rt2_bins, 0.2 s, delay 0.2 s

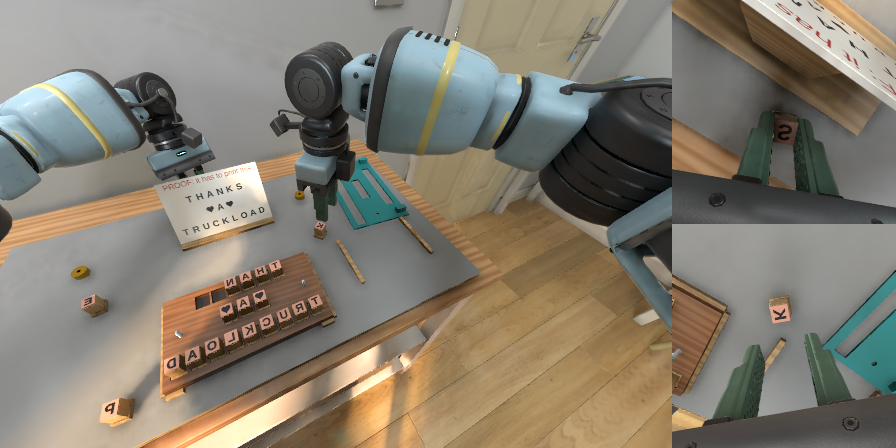R 549 18 917, -1 0 -100, 94 -34 -1, 34. L 638 296 860, -22 -22 -95, -72 69 1, 17. Base. Head 0 47. Camera 220 1 1224, 68 0 -73, 0 -100 0

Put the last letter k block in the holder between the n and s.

0 128 128 122 129 127 127 175 131 129 145 130 125 128 254 128 128 128 128 128
